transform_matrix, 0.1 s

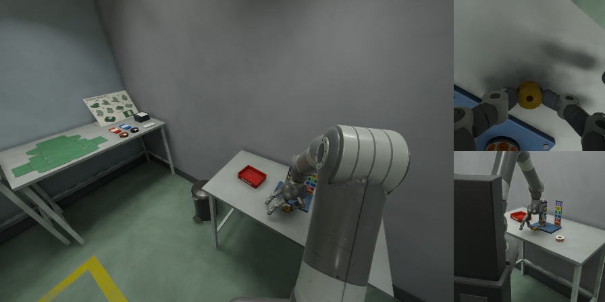R 535 -126 846, -1 1 -100, 0 100 1, 24, tips 0 -25 175, 30 94 176, 0 23 177, -30 95 176. Base. Camera 28 160 1544, 82 4 -57, 4 -100 0
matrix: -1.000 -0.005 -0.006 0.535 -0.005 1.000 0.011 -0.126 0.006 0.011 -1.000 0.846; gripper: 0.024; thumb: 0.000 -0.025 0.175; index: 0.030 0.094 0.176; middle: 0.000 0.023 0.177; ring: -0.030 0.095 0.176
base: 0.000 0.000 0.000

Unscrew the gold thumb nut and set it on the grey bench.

matrix: -1.000 -0.005 0.002 0.534 -0.005 1.000 0.011 -0.125 -0.002 0.011 -1.000 0.830; gripper: 0.009; thumb: 0.000 -0.004 0.167; middle: 0.000 -0.005 0.165
